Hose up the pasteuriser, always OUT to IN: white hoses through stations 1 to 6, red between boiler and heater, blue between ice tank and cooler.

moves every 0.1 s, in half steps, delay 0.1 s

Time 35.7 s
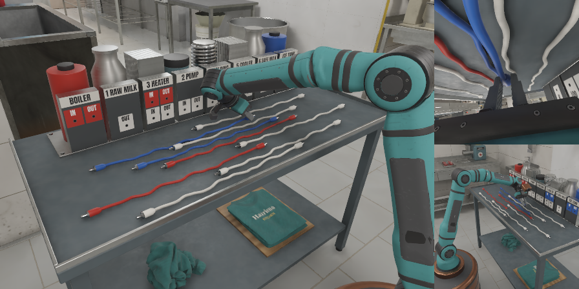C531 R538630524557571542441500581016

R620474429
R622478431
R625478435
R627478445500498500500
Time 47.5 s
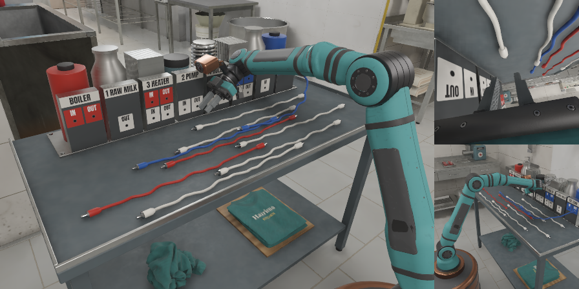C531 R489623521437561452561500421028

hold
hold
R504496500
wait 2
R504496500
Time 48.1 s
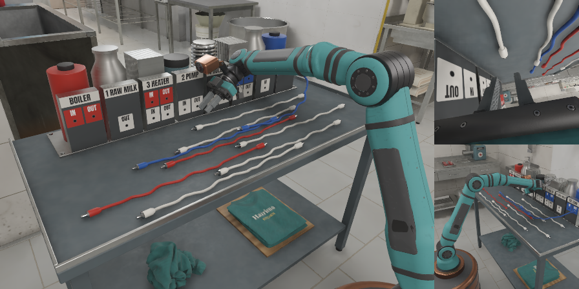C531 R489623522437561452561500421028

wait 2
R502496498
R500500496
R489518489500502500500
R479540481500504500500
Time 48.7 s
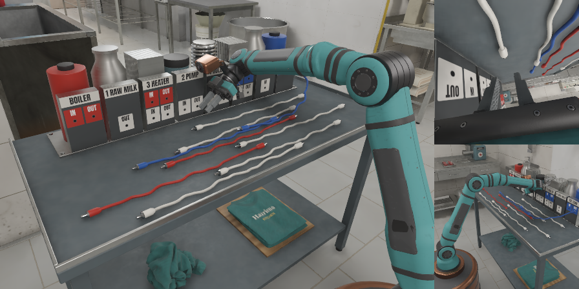C531 R489623522437561452561500421028

R475562475500506500500
R477572477500506500500
R487566485
R496550492
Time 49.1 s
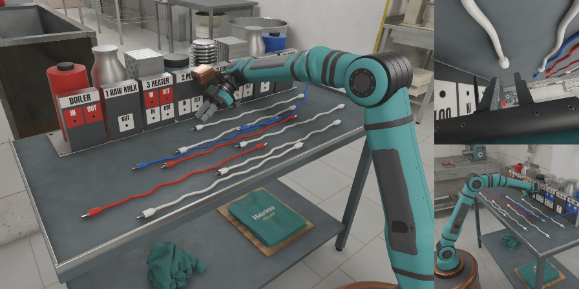C531 R485634518436561454559500419028

R500526498
R502510498
hold
R502496498500500500472
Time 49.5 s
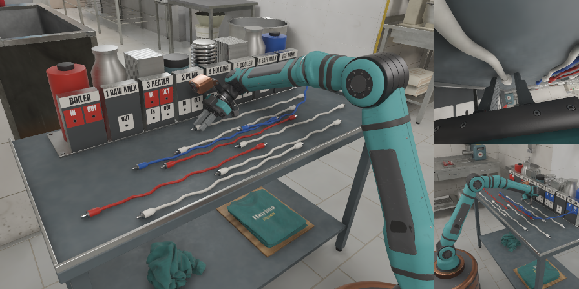C531 R484639518436561454558500419028

hold
hold
hold
hold
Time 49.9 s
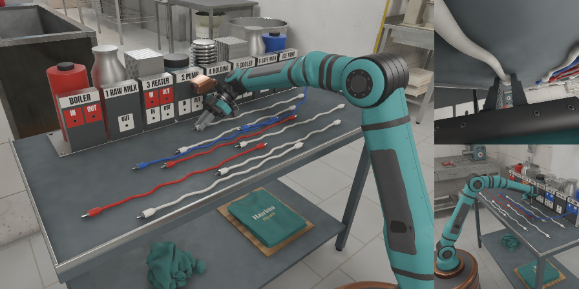C531 R484639517436561454558500419016

hold
R497482490
R491466478
R478452457
R466450436
R451454415
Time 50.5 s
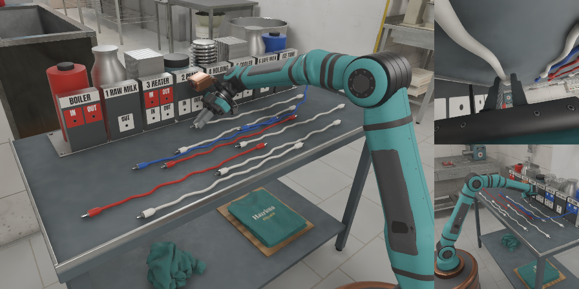C531 R482634513436561454558500419015

R444460399
R440468389
R438474387
R438480387500506500500
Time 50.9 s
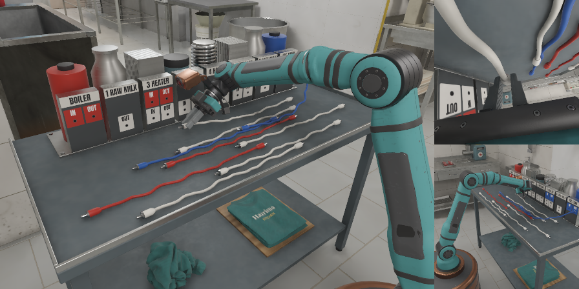C531 R472628496436561454558500419016

R436484389500514500500
R436486391500528502500
R436488395500542502500
R439490403500552502500
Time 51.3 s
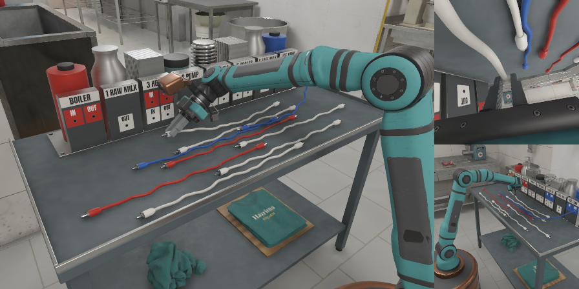C531 R460626477432561461550500413015

R443490415500558502500
R450490433500560502500
R455492450502560502500
R458492472502560502500
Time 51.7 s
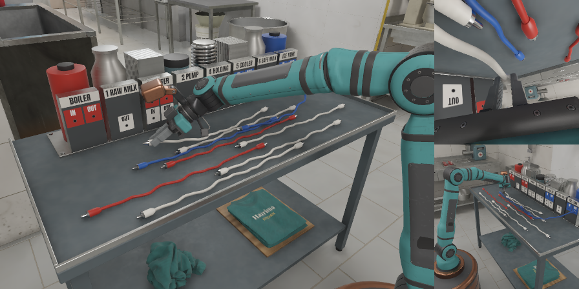C531 R449625462422561485518499402015

R463490490502560502500
R472492510500554502500
R479490523500550502500
R486492531502544502500
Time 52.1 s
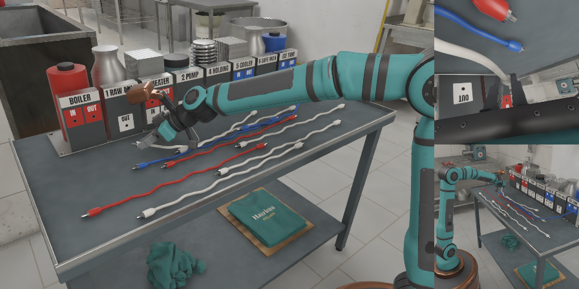C531 R443624461422561513484499401015

R488492531502540500500
R490494533502536500500
R492496533500534502500
R492498535500536502500
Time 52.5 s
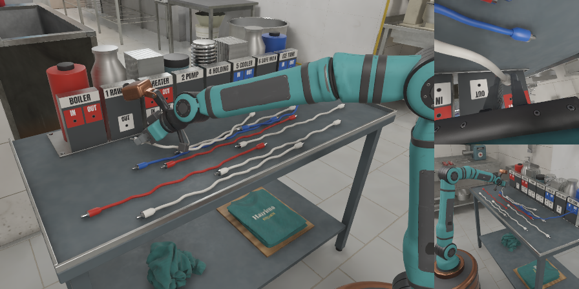C531 R441624467427561531461500408015

R492498536500536502500
R490498539502536500500
R486500545502540500500
R481504555502548500500
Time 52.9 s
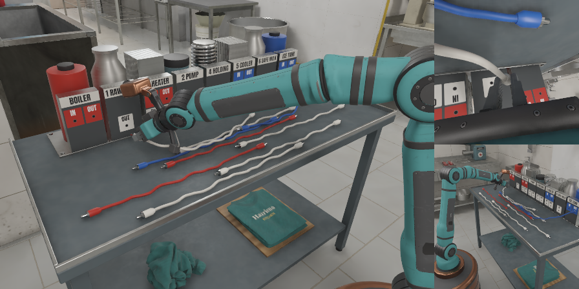C531 R439624473434560545443500418015

R476508565502552502500
R470512570502546502500
R468512566502532502500
R471512556502518500500
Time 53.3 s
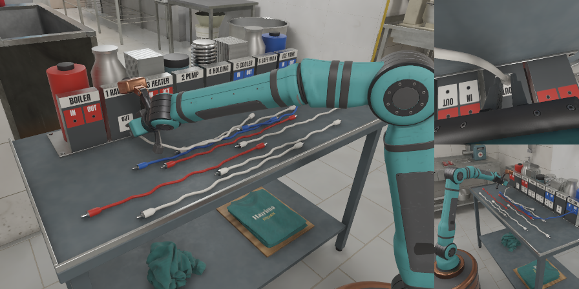C531 R434626484449560562423500437015

R478508539
R489502521
hold
hold
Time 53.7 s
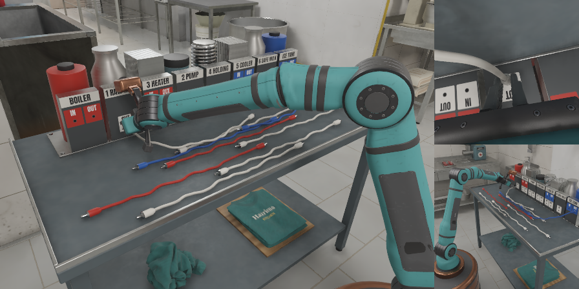C531 R430628491453560565419500441015

hold
hold
hold
R498496504498502500500
R494496508
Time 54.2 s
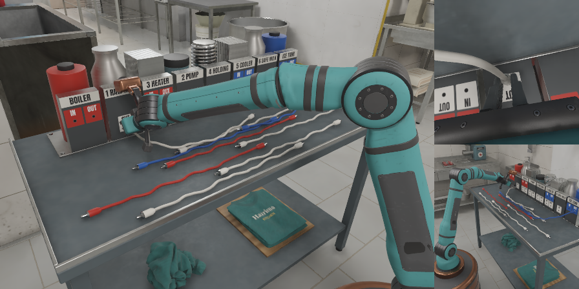C531 R430628491453560565419500441015

R493496512
R493496512
R493494512
R493496512
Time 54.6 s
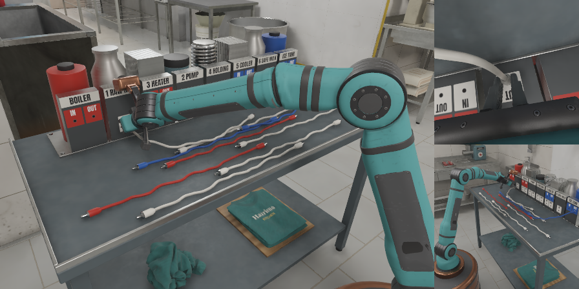C531 R428628493453560565419500441015

R491496513
R491496515502500502500
R489496517
R487496521504500504500
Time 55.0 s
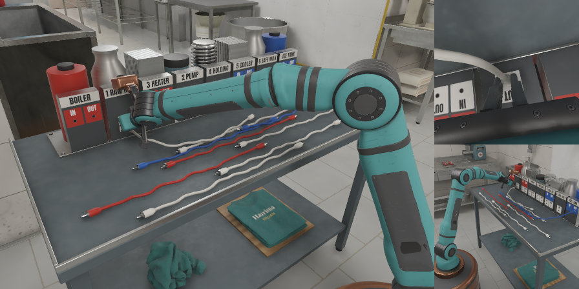C531 R426628495453560565419500441015

R487496521504500504500
R483496523506500506500
R483496525
R483498525
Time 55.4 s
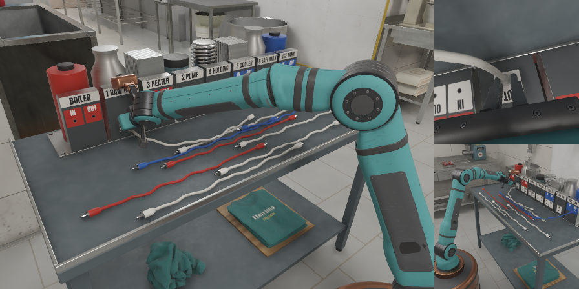C531 R426628496453559565419500441016

R485498521
R489498517
R498496504502500502500
R506496494500500500500
R508496492498500498500
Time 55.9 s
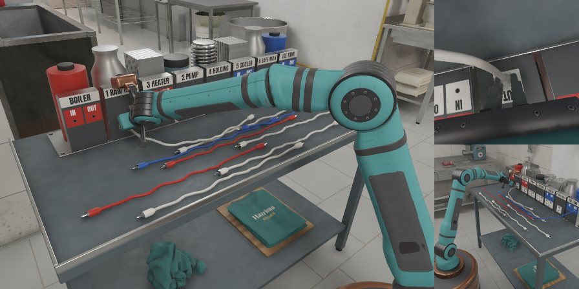C531 R425628497452559565419500441016

hold
hold
hold
hold
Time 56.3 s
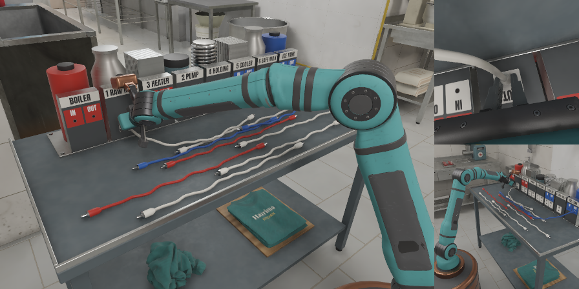C531 R425628497452559565419499441016

R502494498500500500500 B500500500
hold
hold
hold
R502496498
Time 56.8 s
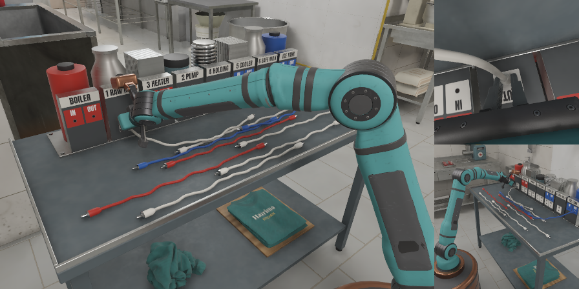C531 R425628497452560565419500441016

hold
hold
hold
R502496498500500500516
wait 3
R506494498
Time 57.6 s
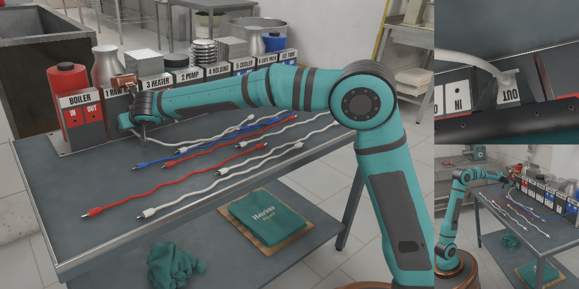C531 R425628497452560564420500441032

R518480491
R533464486500502500500
R556450491500506500500
R576446502500512500500
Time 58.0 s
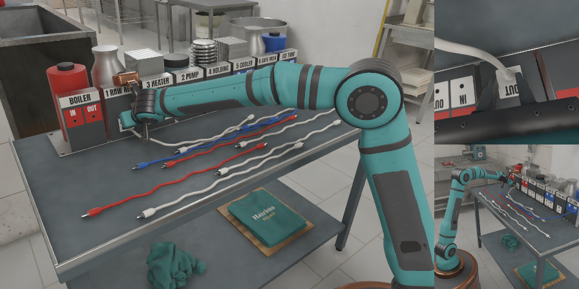C531 R430624495453560565419500442032

R599452517500522500500
R614458526500532500500
R622466535500540500500
R624474539500544500500
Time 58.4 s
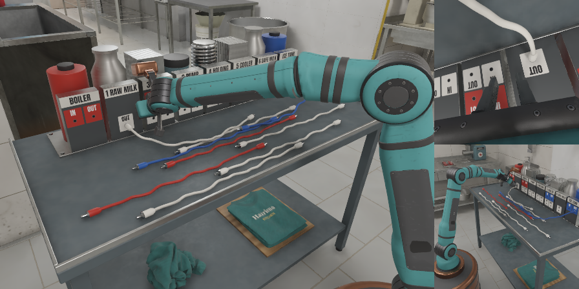C531 R448617499464560572410499456032

R625478543500546498500
R625484545500546498500
R625486547500548498500
R625492549500550500500
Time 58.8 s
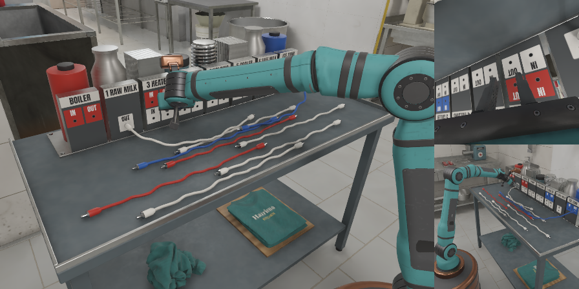C531 R469614507485560578402499481032

R623494549502550500500
R623498551502552500500
R623500553502552498500
R623502555500552498500
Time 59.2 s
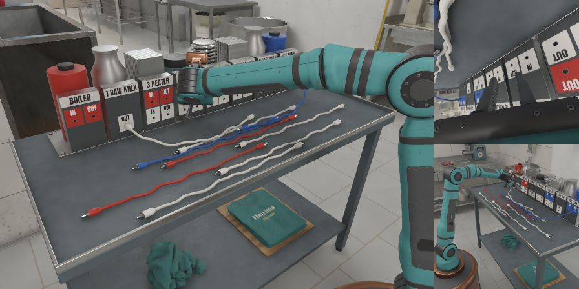C531 R490614516508560580401499511032

R621506555500552498500
R621508555500552498500
R619512556500550498500
R617516558500550498500
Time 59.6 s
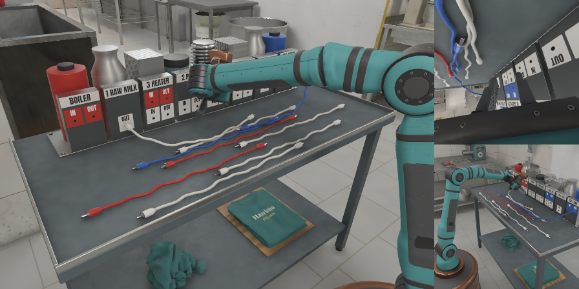C531 R511615526532560573409500540032

R611520554500546498500
R599524551500542498500
R576528540502536500500
R554526529502530500500
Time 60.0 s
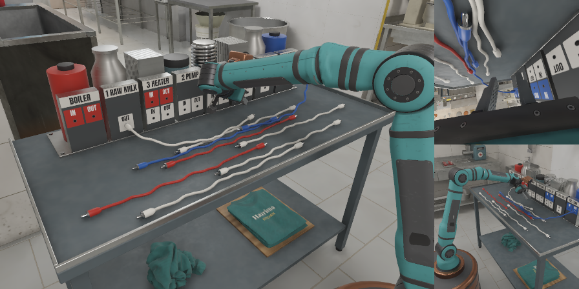C531 R528620535550560563422500562032

R531518516500520500500
hold
hold
hold
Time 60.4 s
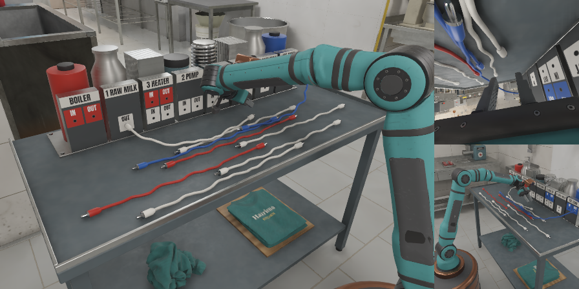C531 R532622537555560558428500569032

hold
R515498513
R528500527500498500500
R538518536500496500500
R538542536500494500500
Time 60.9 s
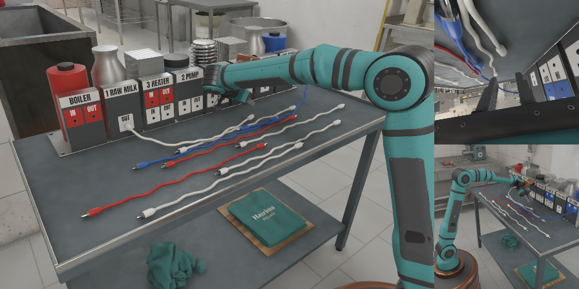C531 R535623540555560558427500569032

R527560525
R517568513
R506560504
R502548498
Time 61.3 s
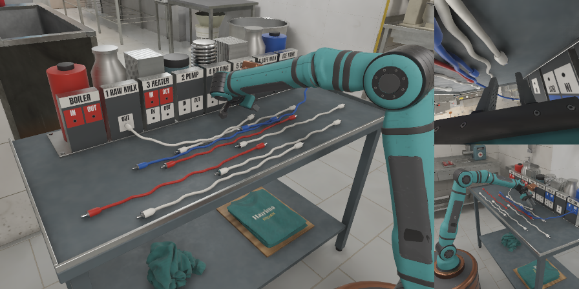C531 R539633544554560560426500567032

R498530494
R495516488
R491508484
R489504485
